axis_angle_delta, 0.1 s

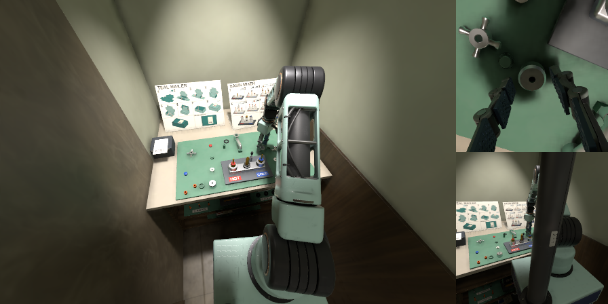R 611 -123 56, 0 0 -100, -69 72 0, 52. Base. Camera -2 129 712, 66 -5 -75, -8 -100 0

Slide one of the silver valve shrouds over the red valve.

position: 0.0 0.0 -1.5; rotation: -0.03 -1.00 0.02 0.1
